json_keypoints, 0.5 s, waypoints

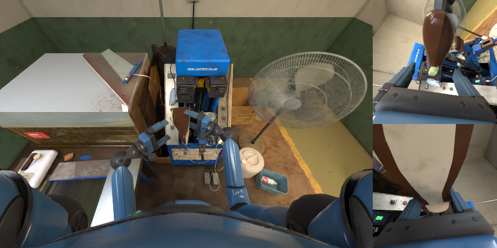R 533 -4 1102, 53 84 -9, 17 0 99, 66. L 443 96 1119, 70 -71 -12, -17 0 -98, 94. Head 0 54. Camera 104 0 1645, 58 0 -81, 0 -100 0
{"right": {"points": [469.5, -104.8, 1113.8, 525.5, -3.7, 1060.1, 540.1, -3.3, 1144.7]}, "left": {"points": [359.4, 181.0, 1133.0, 433.0, 95.8, 1062.7, 452.7, 96.2, 1174.6]}, "head": [-0.001, 0.948]}

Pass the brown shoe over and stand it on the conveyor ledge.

{"right": {"points": [469.0, -105.0, 1114.5, 525.6, -3.5, 1065.8, 538.9, -3.7, 1141.5]}, "left": {"points": [394.0, 154.1, 1127.0, 463.4, 64.9, 1057.4, 484.1, 66.2, 1169.2]}, "head": [0.001, 0.949]}
